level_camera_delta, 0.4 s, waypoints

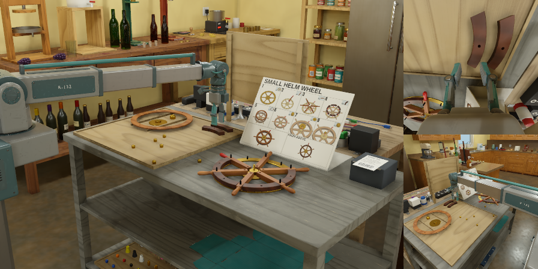R 69 629 1958, 0 100 0, 60 0 80, 40. Camera 703, 0 33 94, 100 0 0

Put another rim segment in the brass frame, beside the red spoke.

R486520537500516500500
